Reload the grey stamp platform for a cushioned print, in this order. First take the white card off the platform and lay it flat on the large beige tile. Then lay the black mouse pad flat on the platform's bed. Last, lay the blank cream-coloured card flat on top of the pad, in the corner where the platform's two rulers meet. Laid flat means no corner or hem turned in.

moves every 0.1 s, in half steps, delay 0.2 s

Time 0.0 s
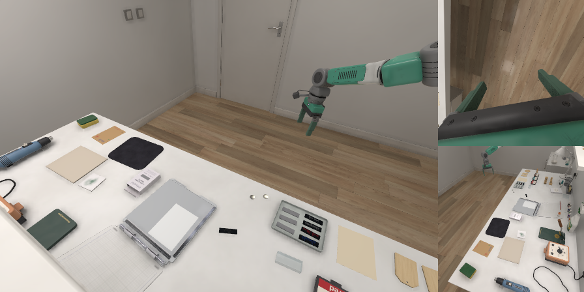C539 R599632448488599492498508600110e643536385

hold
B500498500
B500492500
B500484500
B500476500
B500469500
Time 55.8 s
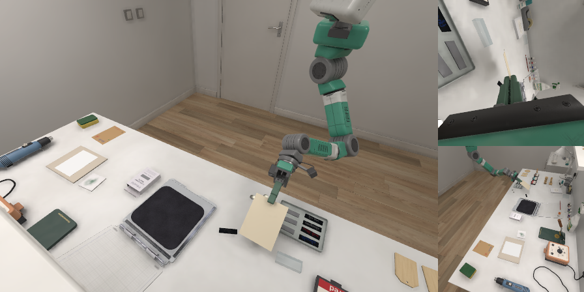C539 R539638348456543422478410462001e638643429

R391500505
R391500505502504500500e423464462
R390500508502504500500e420460466
R393500505e417460475
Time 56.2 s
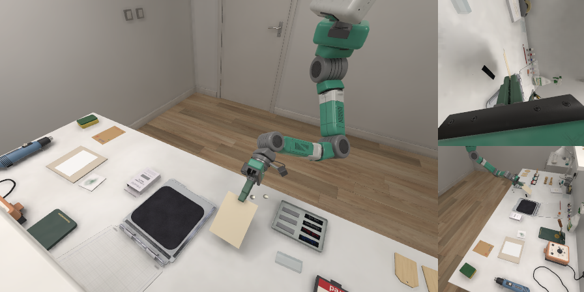C539 R515638350454545423477411462001e621636421

R391502505502504498500
R393504505
R397516504504504497500
R406532505506504497500
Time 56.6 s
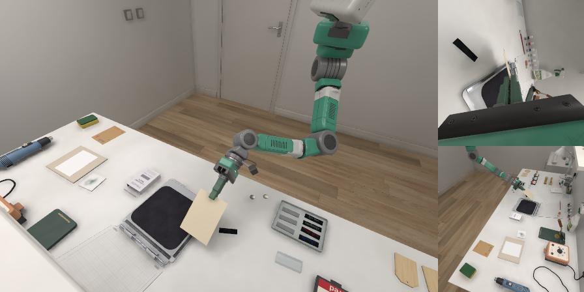C539 R489639351453546425475411461001e602627417

R428552504508502497500
R454566501509500494500
R480570499509502494500
R493564497507502495500
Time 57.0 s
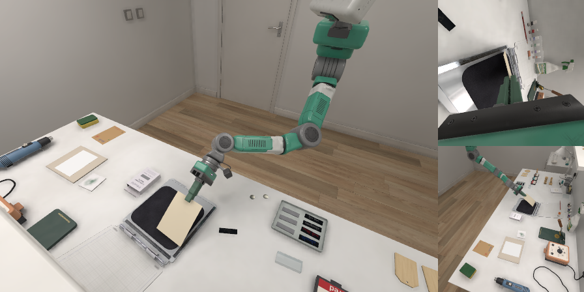C539 R475648352453551428472414457001e586622419

R501552496505500495500
R500538500506500497500
R500520500
hold
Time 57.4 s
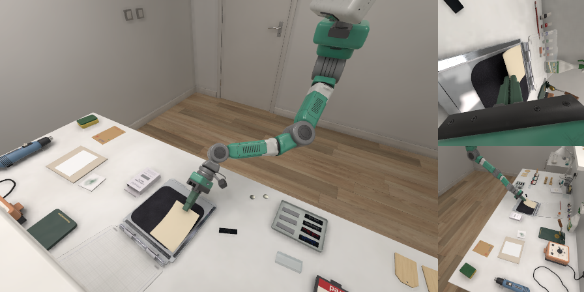C539 R474659352454556431470417453001e582623422

hold
hold
R500500500500498500500
hold
R500500500500498500500
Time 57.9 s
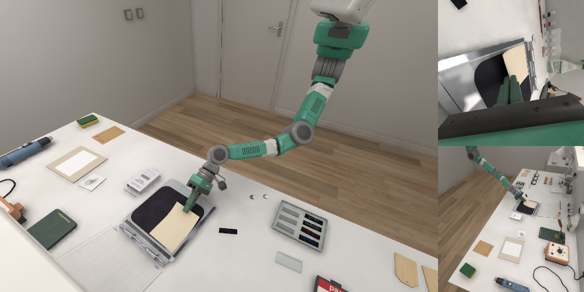C539 R474660352455556431470417453001e582623422

hold
hold
R500500500500500500512
hold
hold
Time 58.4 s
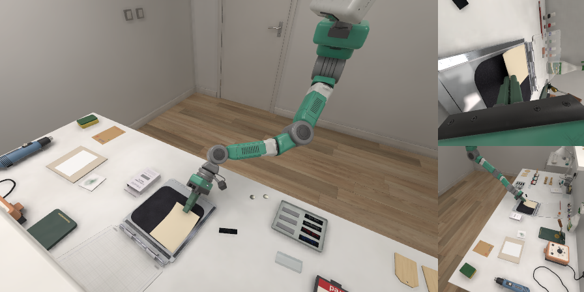C539 R474660352455556430470417453001e582623422

hold
R505498507
R516498522
R523492533503500495500
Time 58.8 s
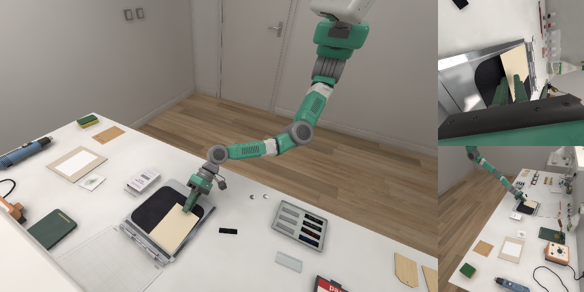C539 R474660352455556430470417453013e583623422

R524476537511500492500e524500486
R519460527518500489500
R513446516524500484500
R508446511524502484500
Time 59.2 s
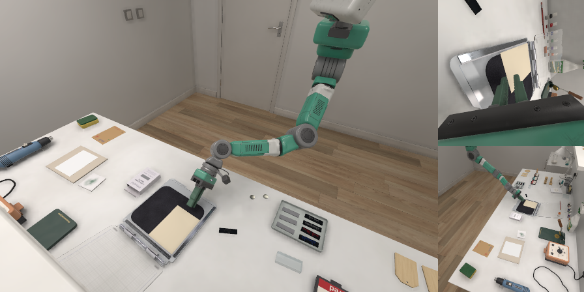C539 R479655359458563434466422447013e588624420

R501448508522502484500
R503464506516500489500
R501482504509500494500
hold
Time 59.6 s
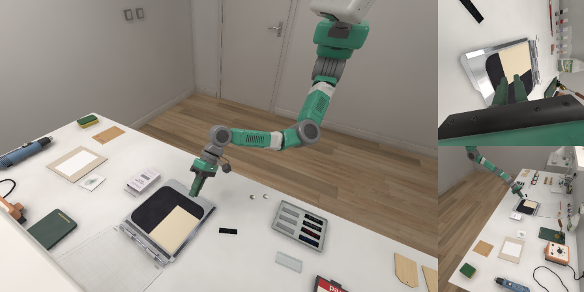C539 R480646361464575444459434438013e584615416

hold
hold
R509476519511496494540
R521454539524494486540
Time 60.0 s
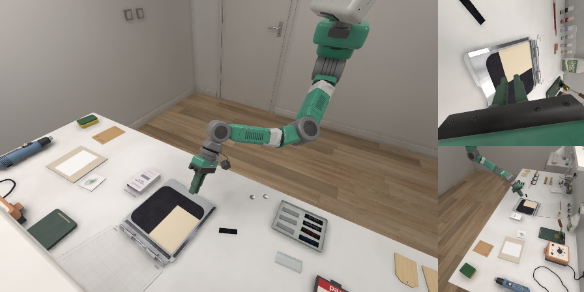C539 R481645361465577446458436436013e583614416

R523444545528492483540
R523448545528492483527
R521454541524492486500
R517462532520494489500
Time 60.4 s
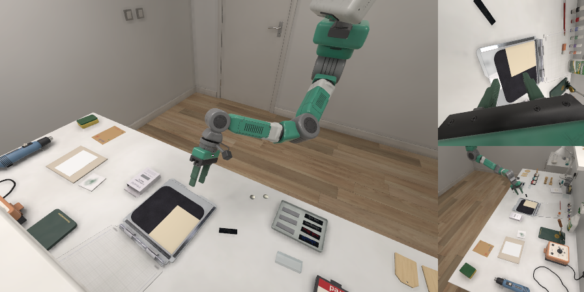C539 R485635370476588459456453424065e580608415

R509478519
R505490507506498497500
R502500502
hold
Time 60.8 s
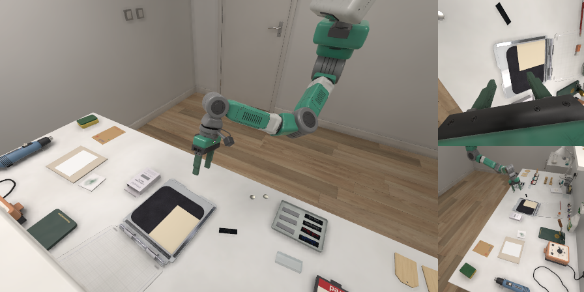C539 R487629374482593467456462419065e577604415

hold
hold
hold
hold
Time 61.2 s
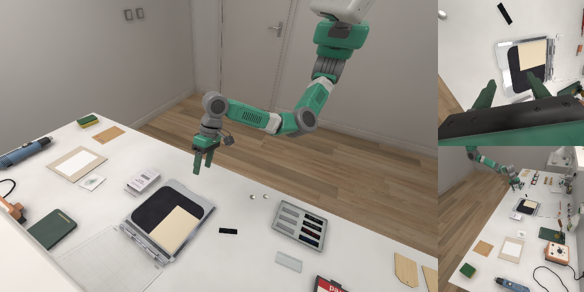C539 R488629374482593468456463418065e577603415

hold
hold
hold
hold
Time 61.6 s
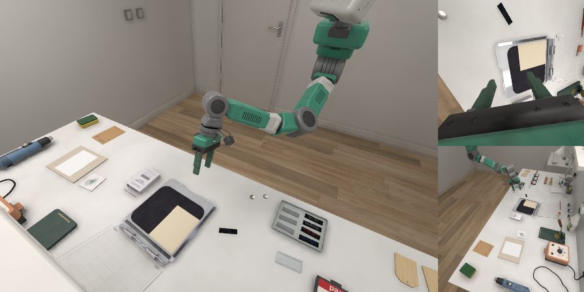C539 R488629374482593468456463418065e577603415

hold
hold
hold
hold
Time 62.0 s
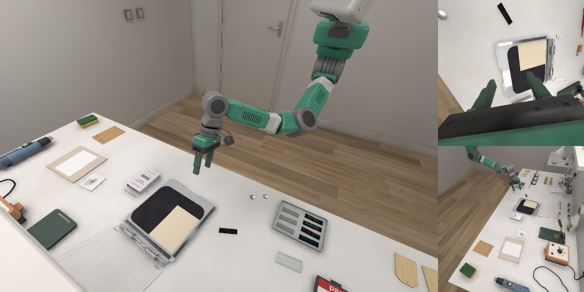C539 R488629374482593468456463418065e577603415

done
